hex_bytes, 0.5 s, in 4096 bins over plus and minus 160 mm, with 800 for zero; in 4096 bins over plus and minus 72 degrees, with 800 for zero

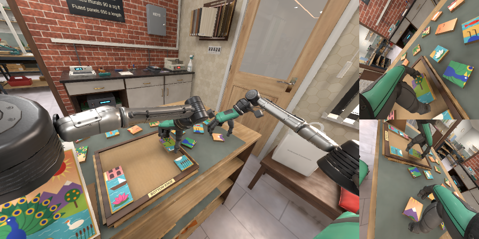R 229 361 483, 0 100 0, -100 0 7, 73, tips 14 3 124, 24 91 125, 6 91 125, -10 40 66, -22 39 59. L -18 346 378, -14 98 -11, 57 -1 -82, 81, tips 15 0 125, 24 -98 127, 7 -95 125, -10 -42 57, -22 -42 52. Base. Camera 406, 4 52 85, 100 -7 0

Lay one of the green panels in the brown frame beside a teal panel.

8008008008008008003DD80080080080080080080080080080080080080080080084781D8327FA7FE7F44ED800800800800800800800800800800800800800800800800800800
